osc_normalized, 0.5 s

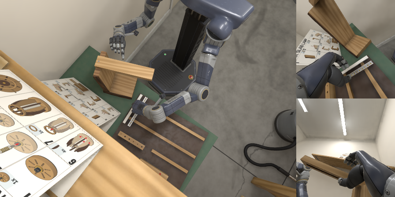R 482 -72 1191, 62 78 0, 0 -1 100, 52, tips 15 13 125, 21 80 125, 4 80 125, -12 81 122, -27 82 109. L 593 170 988, 0 0 -100, -24 97 0, 23, tips 15 -28 124, 23 -66 125, 6 -66 126, -10 -40 66, -22 -39 59. Base. Camera 714 353 2103, -17 -17 -97, -71 71 0

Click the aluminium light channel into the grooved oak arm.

[0.001, 0.002, -0.024, 0.000, 0.000, 0.000, -0.09, 0.000, 0.000, 0.000, 0.000, 0.000, 0.000, 0.000, 0.000, 0.000, 0.000, 0.000, 0.000, 0.000, 0.000, 0.000, 0.003, -0.003, -0.028, 0.000, 0.000, 0.000, 0.52, 0.000, 0.000, 0.000, 0.000, 0.000, 0.000, 0.000, 0.000, 0.000, 0.000, 0.000, 0.000, 0.000, 0.000, 0.000, 0.000, 0.000, 0.000]
